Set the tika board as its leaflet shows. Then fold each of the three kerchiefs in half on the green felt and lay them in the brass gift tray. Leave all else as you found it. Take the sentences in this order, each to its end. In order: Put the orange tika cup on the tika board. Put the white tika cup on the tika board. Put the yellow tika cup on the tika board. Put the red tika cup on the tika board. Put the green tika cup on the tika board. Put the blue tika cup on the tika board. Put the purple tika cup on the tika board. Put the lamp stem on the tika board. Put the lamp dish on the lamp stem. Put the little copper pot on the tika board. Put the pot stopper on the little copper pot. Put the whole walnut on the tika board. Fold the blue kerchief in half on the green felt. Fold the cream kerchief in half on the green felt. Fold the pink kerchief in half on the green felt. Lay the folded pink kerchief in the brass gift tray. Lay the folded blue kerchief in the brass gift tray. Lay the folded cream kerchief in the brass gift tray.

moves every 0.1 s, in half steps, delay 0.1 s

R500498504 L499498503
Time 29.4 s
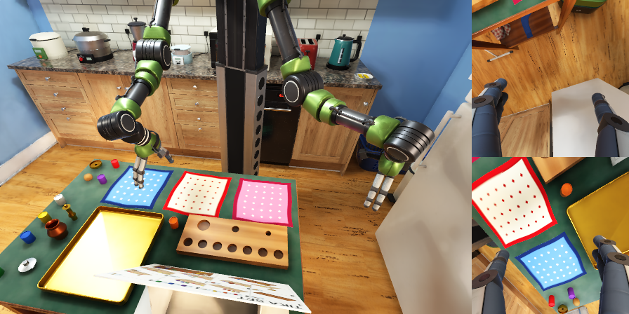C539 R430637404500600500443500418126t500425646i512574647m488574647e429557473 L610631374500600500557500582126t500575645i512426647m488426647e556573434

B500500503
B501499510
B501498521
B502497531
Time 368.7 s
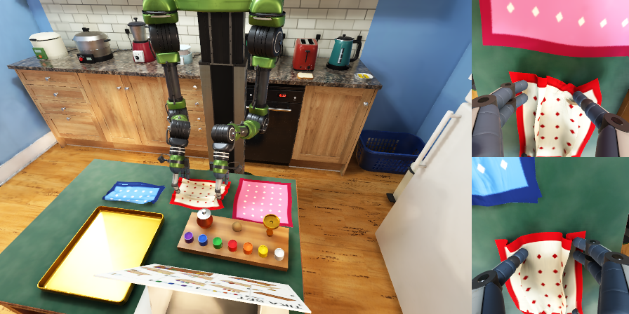C539 R443675427499600496518504598069t500456646i512543647m488543646e427649526 L486676419499600496481496402070t500544646i512457647m488457647e530649509

R500508502 L500508502
R501504504 L501506504
R501502506 L501504506
R501502508 L502502510
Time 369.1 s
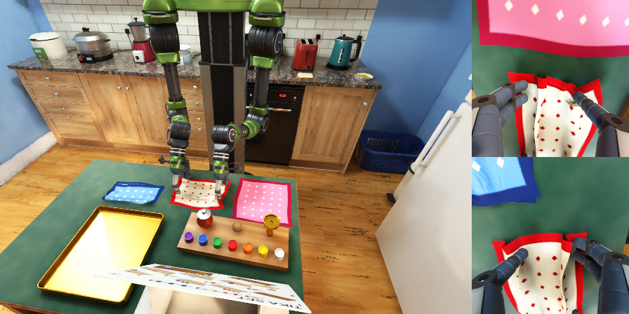C539 R443677427499600496518504598069t500456646i512543647m488542646e427649526 L486677419499600496481496402069t500544646i512457647m488458647e530649509

R502502512 L502502514m500499500
R502502514 L503502516
R503502518 L503502518
R503502520i500504500m500502501 L505502519i500497500m500497500
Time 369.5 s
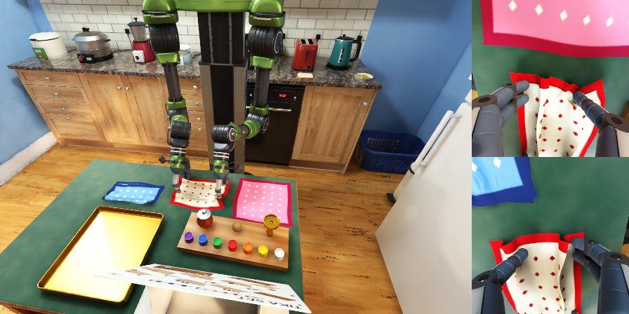C539 R443677428499600496518504598068t500456646i512540646m488542646e427650527 L486677420499600496481496402068t500544646i512460647m488459647e531650510

R501502520 L505502519i500496500m500496500
R501502520i500505500m500503501 L503502520i500495500
R501502520i500505500m500505500 L503502520m500496500
R503502520m500506500 L503502520m500496500
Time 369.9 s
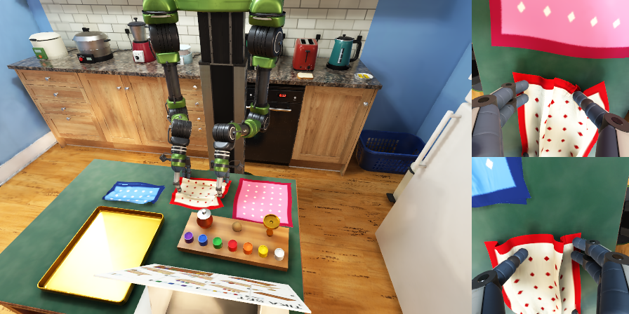C539 R444677431500600496518504598068t500456646i512542646m488539647e426650529 L487677423499600496481496402068t500544646i512458646m488459647e532650512

R503502520m500507500 L503502520i500496500m500495500
R503502520m500507500 L503502520
R503502520 L503502520i500496500
R503502520 L503502520i500496500m500496500
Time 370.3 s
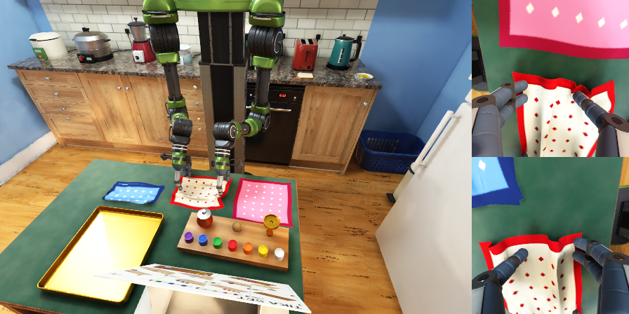C539 R444677433500600496518504598070t500456646i512544646m488542646e426650532 L487677425499600496481496402070t500544646i512457646m488457646e533650514

R503502520i500502501 L503502520
R503502520m500505501 L503502520
R503502520 L503502518
R503502520 L503502518
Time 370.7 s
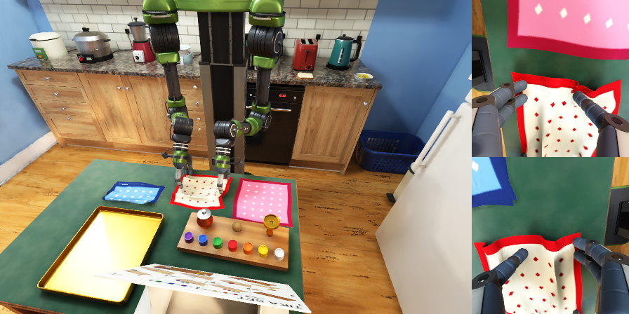C539 R445677436500600496518504598070t500456646i512542647m488544647e425650534 L488677428499600496481496402070t500544646i512456646m488457646e534650516

R501502520 L503502518
R501504520 L501502520
R501504518i500503500m500503500 L501502518i500497501
R503504516 L503502516
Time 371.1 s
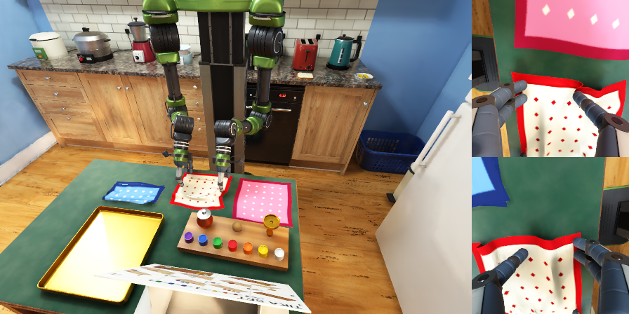C539 R445677438500600496518504598070t500456646i512543647m488544647e424650536 L488677430499600496481496402070t500544646i512456646m488457646e535650518

R502504514 L502502512i500497501m500497501
hold
Ri500504500m500504500
L501502506
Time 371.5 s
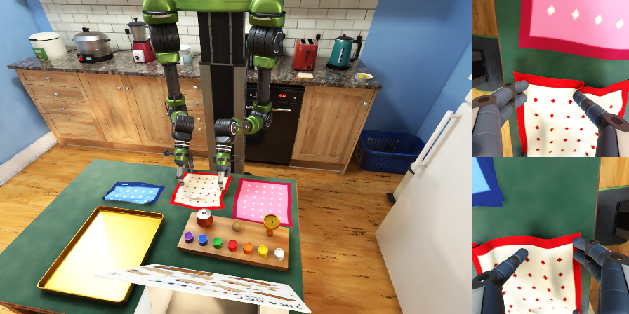C539 R445677440500600496518504598069t500456646i512542647m488543647e424650537 L488677431499600496481496402070t500544646i512458647m488457647e536650519

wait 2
Ri500505500
Li500496500m500497500
hold
R499502508m500505500
R500502512 Li500496500
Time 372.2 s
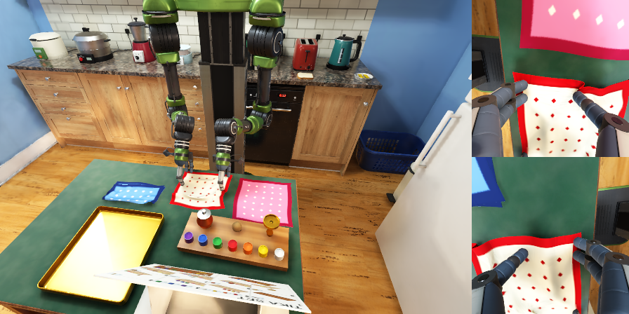C539 R445677440500600496518504598070t500456646i512544647m488542647e424650537 L488677431499600496481496402070t500544646i512457647m488457647e536650519

R502502514
R502502514i500503500
R502498512 L501498504
R501494508 L500496502
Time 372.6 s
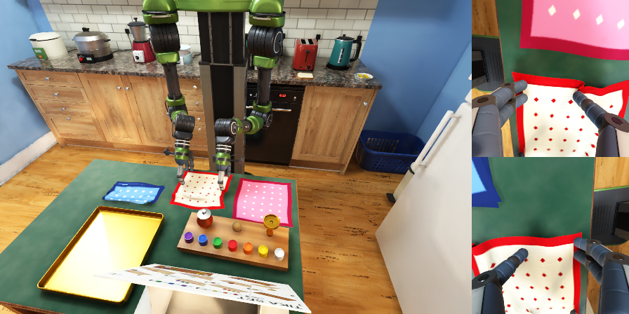C539 R445677441500600496518504598071t500456646i512544647m488544647e424650538 L488677431499600496481496402070t500544646i512456647m488457647e536650519

R501490504i500502500m500503500 L500490500
R500484498 L500484498
R498482490500502500500t500504500i500496500m500496500 L497482492500500500500t500495500i500504500m500504500
R497482482502502500500t500502500 L496482487502500500500t500489498i500509499m500509499
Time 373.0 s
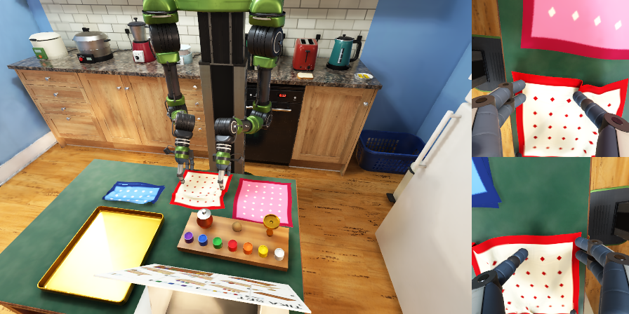C539 R446675442499600496518504598073t500456646i512546647m488547647e424650538 L488675431499600496481496402073t500544646i512454647m488454647e536650519

R496486474504504499500i500495500m500495500 L494486479t500499500i500504500m500504500
R495490468504504499500t500503500i500498500m500498500 L493488473504502499500t500497500i500502500m500502500
R496494464504506499500t500509499i500494500m500494500 L493494469504502499500t500504500i500501500
R496498462504506499500t500502500i500499500m500499500 L490496467506504499500t500499500i500501500
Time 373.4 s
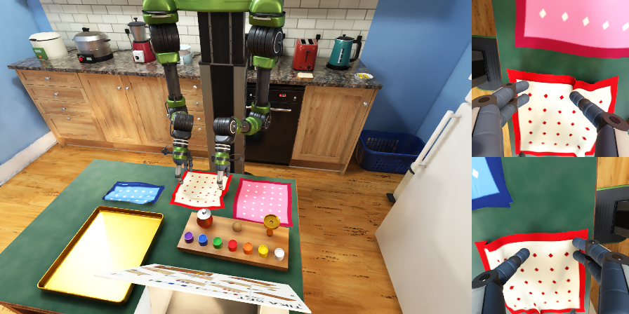C539 R445673438500600497520503598066t500459646i512542647m488543647e425650534 L487674428499600497481497402062t500539645i512459647m488460647e534650515

R495498460504506499500t500505500i500494500m500494500 L490498467t500501500i500503500m500502500
R494500463504504499500t500498500i500499500m500499500 L491500469504502499500i500501500m500501500
R494502466504504499500i500498500m500498500 L491502473504502499500t500496500i500503500m500503500
R497504472504504499500m500499500 L494504479504502499500t500499500i500501500m500501500
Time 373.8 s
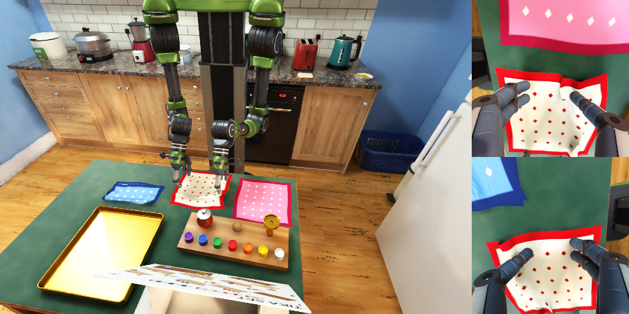C539 R444673431500600500523500597057t500463645i512538647m488538647e427649526 L486673422500600500479500402061t500539645i512461647m488461647e530650509

R498506478 L495504483t500496500i500503500m500503500
R497504482502502500500 L498506486502502500500t500501500i500501500m500501500
Rm500499500 Li500501500m500501500
R499500496
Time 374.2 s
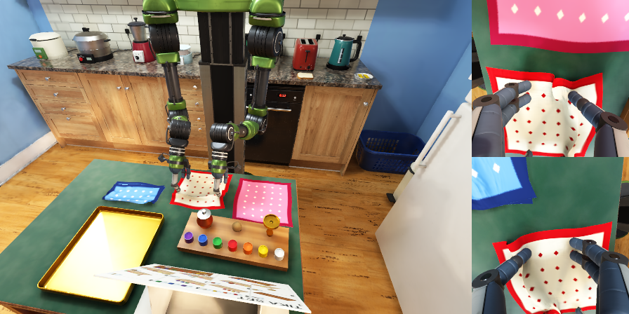C539 R444674427500600502525498597059t500462645i512537647m488538647e428649522 L485674419500600502478502402057t500537645i512463647m488463647e528649506

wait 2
R500500502
R500504502 L500504502
R500508502 L500508502
R500512502 L500512502
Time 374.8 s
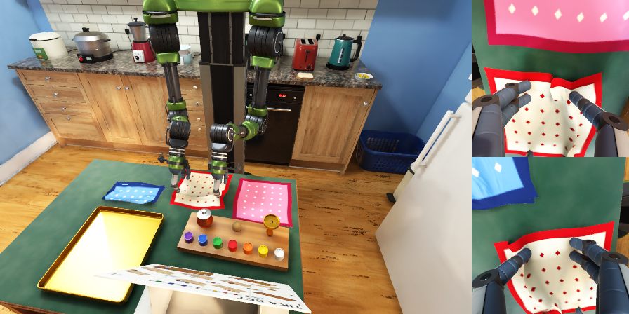C539 R444675427501600502525498597058t500462645i512537647m488537647e428649521 L485675419500600502478502402058t500538645i512463647m488463647e528649505

R500512502 L498512502
R500512502 L498510500
R500510502 L500508500
R500508502 L500508502
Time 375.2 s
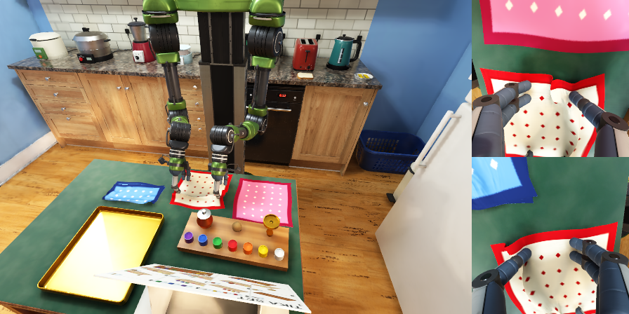C539 R444677427500600502525498597058t500462645i512537647m488537647e428649522 L485677419500600502478502402058t500538645i512463647m488463647e528649506

R500506502 L500506502
Rt500504500i500496500m500496500 L500504500t500496500i500503500m500503500
R500504500t500511499i500492499m500492499 L500504498t500490499i500508499m500508499
Rt500519496i500486497m500486497 L499504496t500482497i500514498m500514498
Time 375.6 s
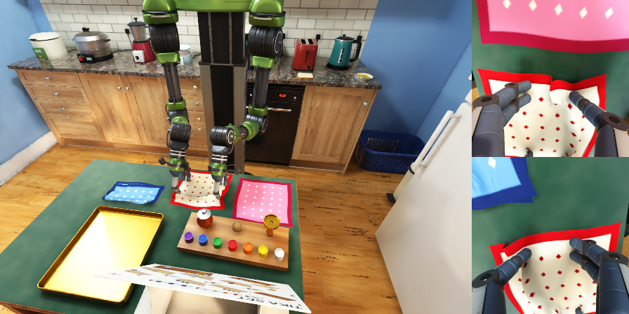C539 R444677427500600502525498597058t500462645i512537647m488537647e428649522 L485677419500600502478502402057t500538645i512463647m488463647e528649506

Rt500527492i500480495m500480495 L499504496t500474493i500520496m500520496
R500502502t500521494i500483497m500483497 L500502498
R500498500t500511498i500490499m500490499 L499500496t500489497i500512498m500510498
R500498498t500499502i500499501m500499501 L499498494t500501501i500502500m500501500
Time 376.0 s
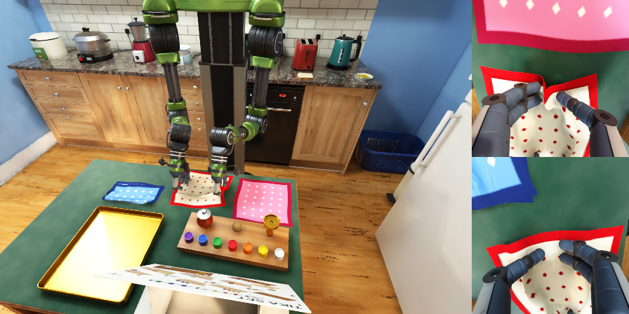C539 R444678426500600502525498597015t500486639i512518643m488518643e428649522 L485678418500600502478502402016t500514640i512480644m488481644e528649506

Rt500489505i500507503m500507503 L499498494t500511505i500494503m500493503
Rt500484505i500511503m500511503 L499498496t500515505i500490503m500489503
R498498500t500486504m500510502 L499498496t500513505i500491503m500491503
R498500500t500490503i500508502m500509502 Lt500509503i500492502
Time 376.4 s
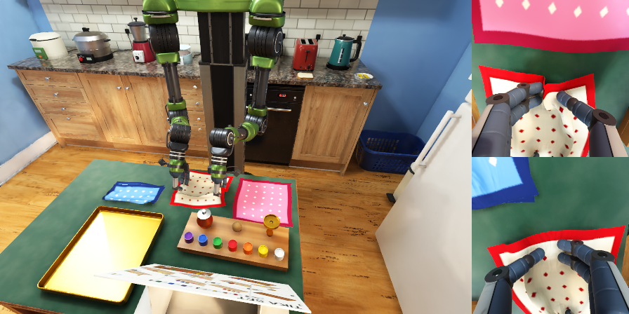C539 R443678426501600502525498597018t500483642i512519644m488518644e428649521 L484678417500600502478502402020t500518642i512481645m488480645e528649505

Rt500491502m500505501 Lt500508502i500494501
Rt500492502m500502500 Lt500507501i500497500
Rt500491502i500501500 Lt500507501i500499500m500499500
Rt500491502 L500504500t500507501i500501500
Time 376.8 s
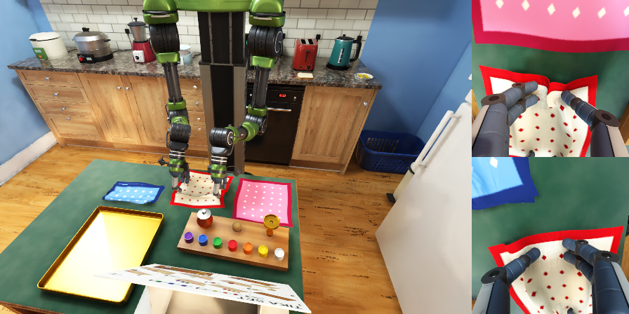C539 R443677426501600502525498597034t500476644i512526646m488527646e428649521 L484677417500600502478502402035t500526645i512472647m488474647e528649504

Rt500490502 Lt500507501
R500504500t500490502m500499500
L500504500500500500500
Rt500491502 Lt500506502
Rt500491502
R500502500t500491502 L500500500
R500498500t500488501i500503500m500503500 L500496502t500502501i500503500m500503500
R500494500t500488501 L500494502t500496499i500504499m500504499
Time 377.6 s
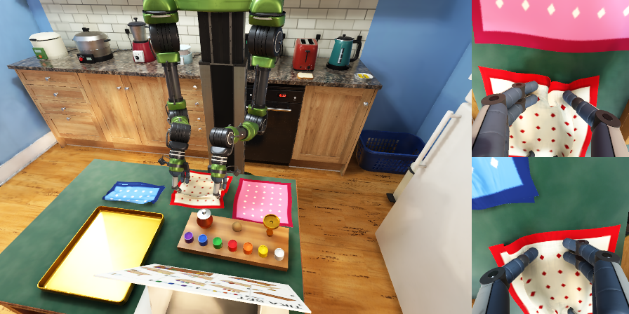C539 R443677426500600502525498597038t500472646i512527646m488527646e428649521 L484677417500600501478501402038t500528646i512473647m488473647e528649504

R500492502t500489501 L501492504t500489497i500507498m500508498
R501488506t500491500i500504500m500504500 L501492508t500497499i500501500m500501500
R501484508i500505500m500506500 L502494510t500494498i500505499m500505499
R501484508t500502499i500505500 L502496510t500501501i500499501m500499501
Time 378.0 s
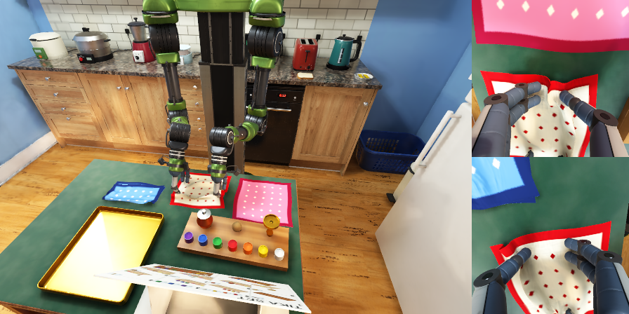C539 R443676426501600502525498597053t500460647i512530647m488530646e428649521 L484676417500600502478502402027t500522644i512478646m488478646e528649504

R501486508t500502499i500506500m500507500 L501500508t500499500i500501500m500501500
R501490506t500503499 L501502506502500500500t500492498i500507499m500507499
R501492506t500499500i500505500m500505500 Lt500497501i500504501m500504501
R501494506t500498500i500504500m500504500 L501504504i500503501m500503501
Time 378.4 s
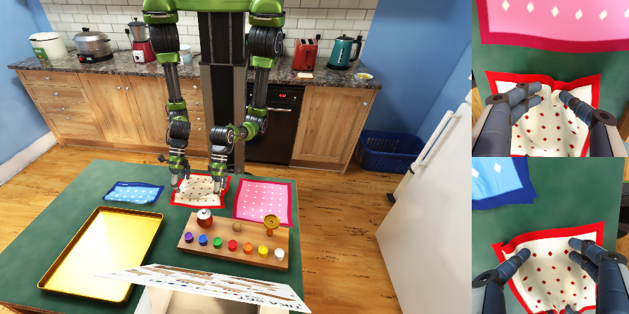C539 R444674427500600502525498597059t500460645i512537647m488537646e428649521 L485676418500600502478502402023t500520644i512480646m488480646e528649505

R501496508 L500504502502500500500t500499502i500503501m500503501
R501498508t500496500i500505500m500505500 L500506502t500497501i500505500m500505500
R501500508t500498500i500503500m500502500 Lt500495500i500505500m500506500
R501500508t500494500i500506500m500506500 L500504502t500495500i500505500m500505500
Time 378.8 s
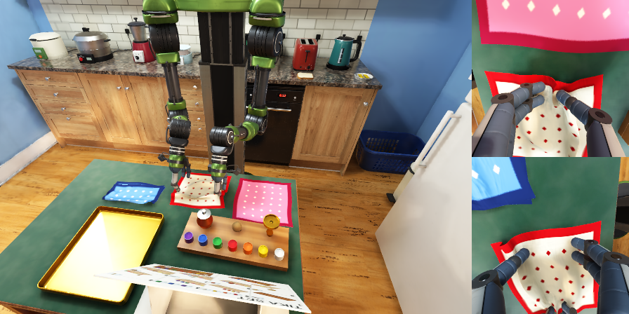C539 R444674428500600502525498597066t500458646i512541647m488541646e428649522 L485677418500600503478503402015t500517646i512484647m488485647e528649505

Rt500498500i500502500m500502500 L500504502t500494498i500504499m500504499
R501500506t500493500i500506500m500506500 Lt500486494i500510496m500510496
R501498506t500498500i500502500m500502500 Lt500478489i500516493m500516493
R501498508t500493500i500507500m500507500 Lt500477487i500519491m500518491
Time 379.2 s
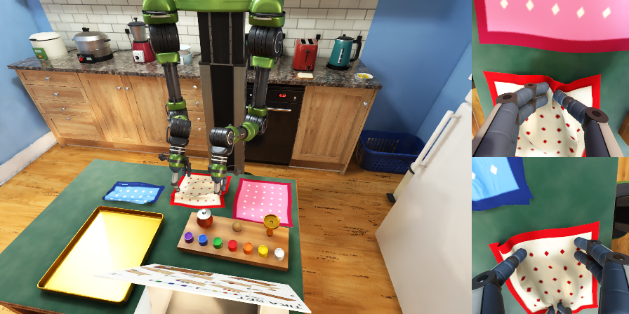C539 R444674429500600502525498597074t500454646i512545647m488545646e428649522 L485678418500600503478503402003t500510644i512490646m488491646e528649505

hold
R501500508t500496500
Li500517492m500517492
Lt500482490
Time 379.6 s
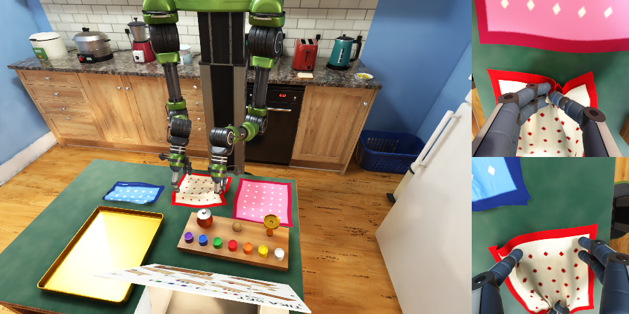C539 R444674430500600502525498597087t500447646i512551647m488551646e428649523 L485678418501600504478504402000t500505642i512492645m488493645e528649505

R501498504
hold
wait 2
L500496502
L500492502
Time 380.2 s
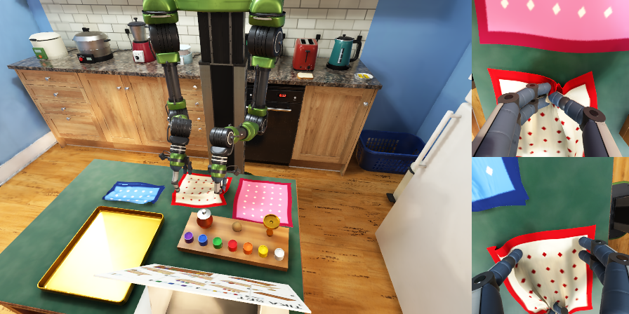C539 R444674430500600502525498597087t500447646i512552647m488552646e428649524 L485678418501600504478504402000t500506642i512492645m488494645e528649505

L499484504498498500500
L499476504
L499470506
L499466506498498500500
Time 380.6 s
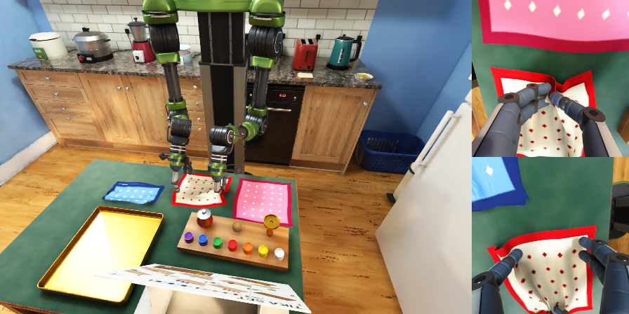C539 R444674430500600502525498597087t500447646i512552647m488552646e428649524 L485676418500600503479503402000t500506642i512493645m488494645e528649505

L499462508498498500500
L499460508498498500500
L499460508498496500500
L499462506
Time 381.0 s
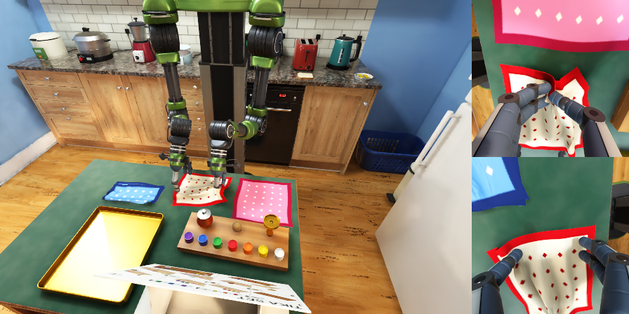C539 R444674430500600502525498597087t500447646i512552647m488552646e428649524 L484670419500600502480502402000t500506642i512493645m488494645e527649504

L499466506498498500500
L499468504498498500500
L499476504
L499482504
